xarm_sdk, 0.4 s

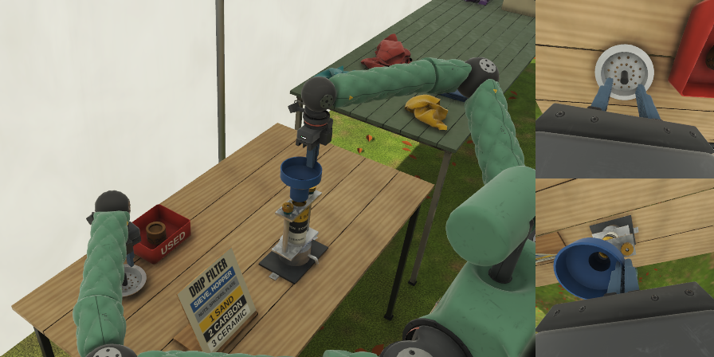R 643 -129 321, 0 -1 -100, 16 -99 1, 3. L 887 352 72, 0 0 -100, 1 -100 0, 41. Base. Camera -121 862 1169, 55 -59 -59, -71 -70 4
right.set_servo_cartesian([643.4, -128.9, 320.9, 179.7, -0.1, 9.0])
right.set_gripper_position(23)
left.set_servo_cartesian([887.0, 352.3, 71.7, -179.8, -0.2, 0.6])
left.set_gripper_position(316)
base.move(0.0, 0.0, 0.0)

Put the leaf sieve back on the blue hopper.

right.set_servo_cartesian([642.7, -130.5, 320.5, 179.8, -0.1, 9.0])
right.set_gripper_position(0)
left.set_servo_cartesian([887.5, 350.7, 72.8, -179.8, -0.2, 0.6])
base.move(0.1, 0.0, 0.0)
